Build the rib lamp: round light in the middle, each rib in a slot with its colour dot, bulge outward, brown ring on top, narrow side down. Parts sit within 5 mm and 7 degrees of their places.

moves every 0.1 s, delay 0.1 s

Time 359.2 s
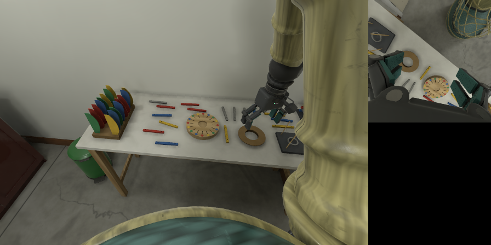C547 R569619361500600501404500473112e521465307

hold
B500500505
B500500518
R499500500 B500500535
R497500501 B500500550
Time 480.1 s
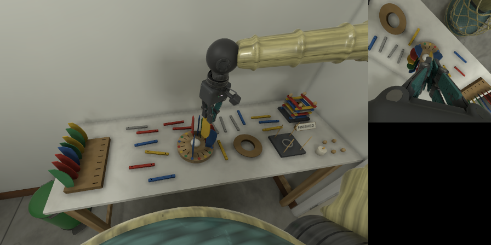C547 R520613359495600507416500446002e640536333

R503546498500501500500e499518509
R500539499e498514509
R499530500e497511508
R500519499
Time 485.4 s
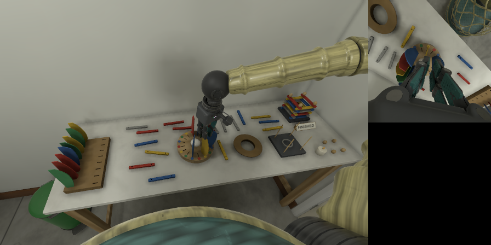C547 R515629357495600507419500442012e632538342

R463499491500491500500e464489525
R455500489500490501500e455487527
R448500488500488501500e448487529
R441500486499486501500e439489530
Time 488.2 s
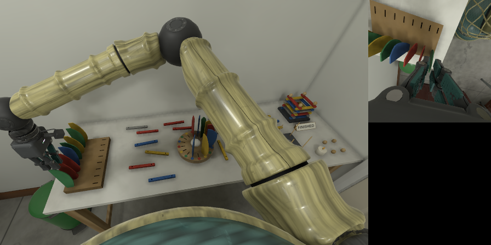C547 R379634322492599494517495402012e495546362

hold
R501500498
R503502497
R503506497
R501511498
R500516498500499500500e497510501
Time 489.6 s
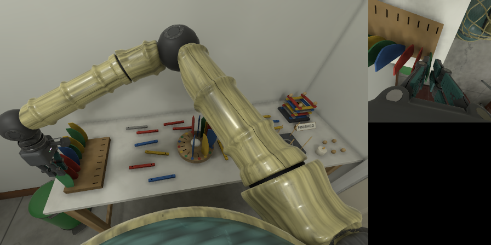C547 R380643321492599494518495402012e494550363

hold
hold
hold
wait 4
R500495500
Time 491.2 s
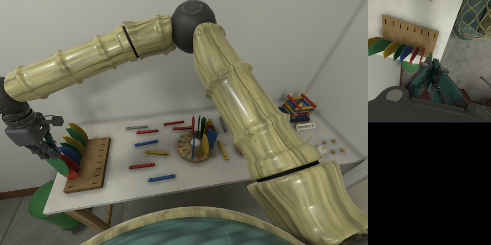C547 R387617324491599494514496401003e503538363

R539460512500506499500e543476504
R546470514500507499500e550480506
R553479516500508500500e555484506
R560489517500509499500e562489506
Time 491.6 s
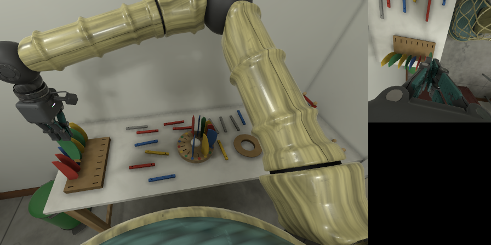C547 R408600331491599496503497400003e528525366

R567496518500510499500e568493504
R571499519500511499500e574496501
R574500520500512499500e577498497
R576501520500512499500e579502493
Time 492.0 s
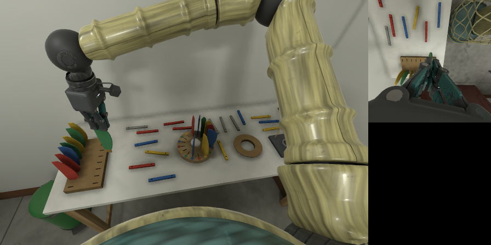C547 R438598339490599498487497401003e560523366

R576500520500512499500e580504488
R576501520500511498500e579507483
R575501520501511498500e578510478
R575501520501512499500e577513473
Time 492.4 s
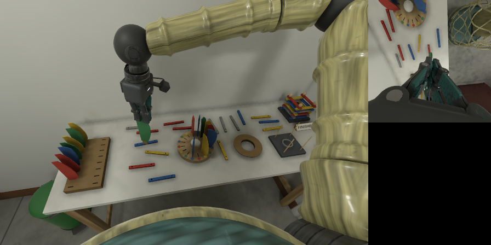C547 R467598347490600500472498404003e587525362

R573500519500512499500e574516469
R569500518500511498500e567518468
R563501517501510498500e559520468
R556501515501508498500e550519469
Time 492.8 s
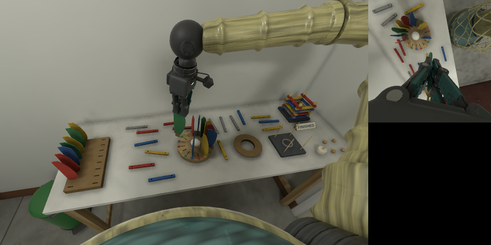C547 R500598357491600503455499411003e626534345

R550501513500507499500e542517470
R542501511500507499500e534517475
R536501509500506499500
R528504508500505499500
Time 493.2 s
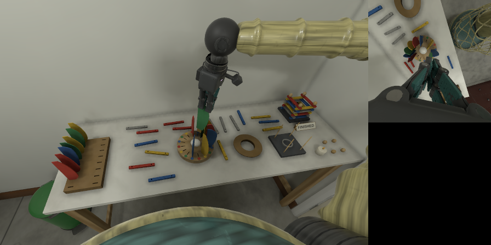C547 R519599362492600504446499416003e642542334

R521507506500504499500
R514514504
R508522502500501499500
R503533501e503514502
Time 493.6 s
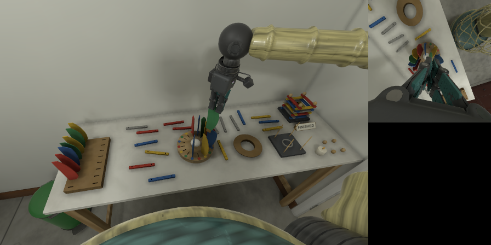C547 R527605365493600504443499418003e647546330

R501541500e502517504
R500545499e502516504
R500544499e500515505
R499539499
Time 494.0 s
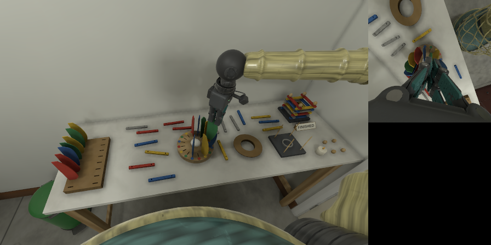C547 R527621365493600504443500418003e647551331

R499530499
R500520499
R500511499
R500505500
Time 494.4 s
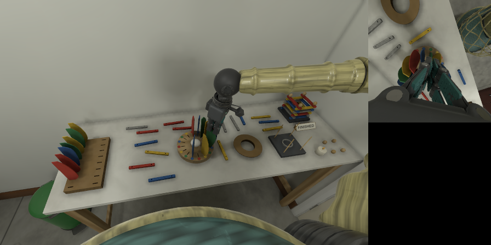C547 R527633364493600504443500418003e647556333

R499501500
hold
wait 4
R499501500
R498503500
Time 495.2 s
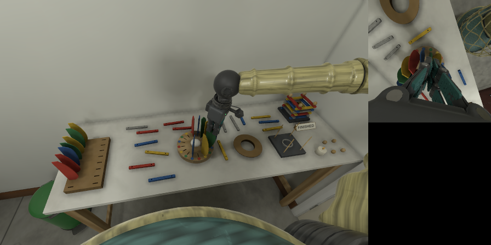C547 R527634364493600505443500418003e646556334

R498504500
R499504500
R500505499
R500505499
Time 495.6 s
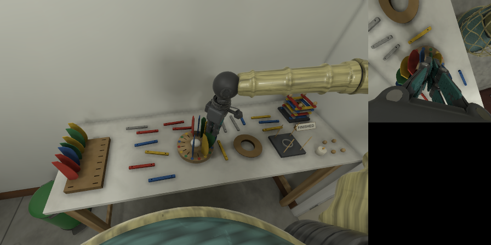C547 R526636365493600505443500418003e646556334

R500504500
R500504500
R500505499
R499505499
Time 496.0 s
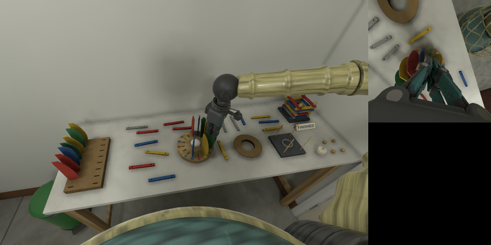C547 R527638365493600505443500418003e646557335

R499506500
R499507500
R500507500
R500506500e502507500
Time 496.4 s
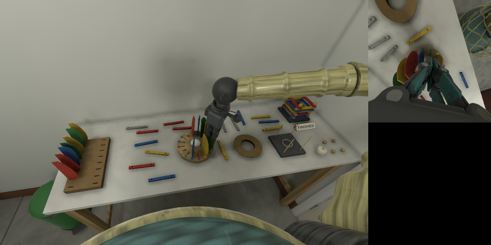C547 R526641365493600504443500418003e645558335

R500504499e501506500
R500503499
hold
R499500500
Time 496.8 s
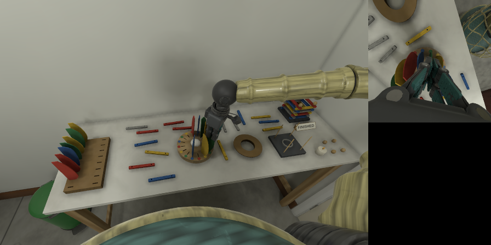C547 R527643364493600505443500418003e645559335

hold
hold
hold
R499500500501500500510
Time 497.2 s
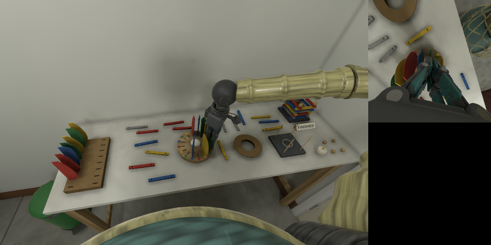C547 R527643365493600504443500418003e645559336

R499500500501500500506
R500500499500500500500
hold
hold
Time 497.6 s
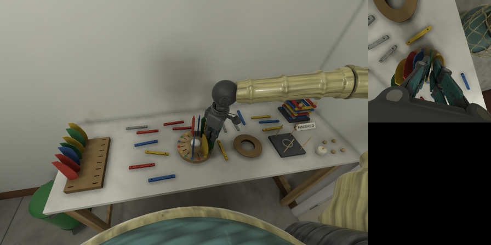C547 R527643364493600505443500418012e646559335

hold
hold
hold
R499496500
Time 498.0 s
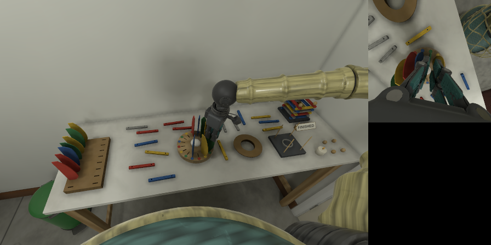C547 R527643364493600505443500418012e646559335

R499490500
R499482500
R497476499
R492475498500499500500
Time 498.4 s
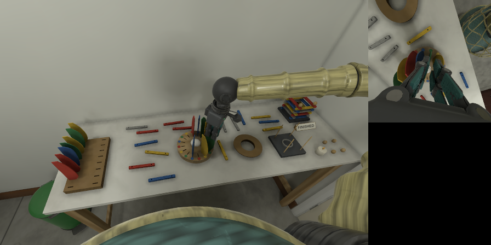C547 R526637364493600505443500418012e646556334

R487478497500498500500
R480486496500497500500e485491513
R473493494500496500500e480492519
R466498493499495500500e472490525
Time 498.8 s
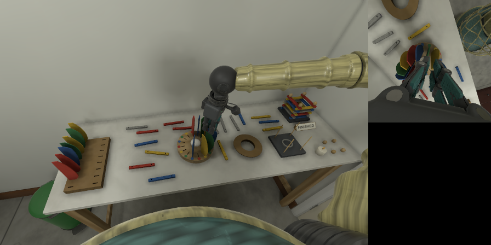C547 R521629363493600505445500417012e642553337

R460499492499494500500e464488529
R453500490500493500500e457487532
R446500488500492501500e449487534
R439500487499491501500e442486535
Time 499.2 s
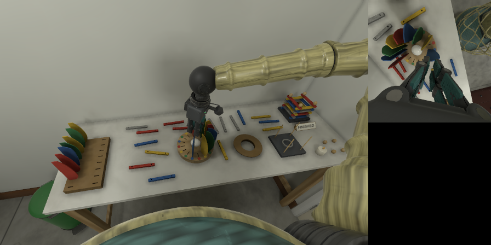C547 R501629359492600504454500411012e620546354

R434500486499490501500e433489535
R428500485500489501500e426492533
R425500484500489501500e422494529
R424499483499488501500e421497524
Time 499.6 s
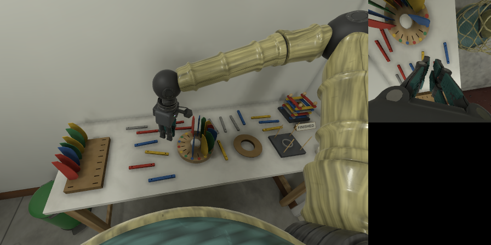C547 R472629352492600501468499405012e588542368

R424499483499488501500e420498518
R424500484500489501500e421501513
R425500484500489501500e423504508
R425500484499489501500e425506503
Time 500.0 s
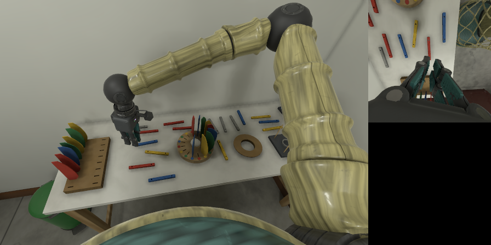C547 R443629345492600499483498401012e561541373

R426500485499489501500e428508499
R431500486500489501500e433509495
R437500487500490501500e441510493
R444500488500492501500e448510491
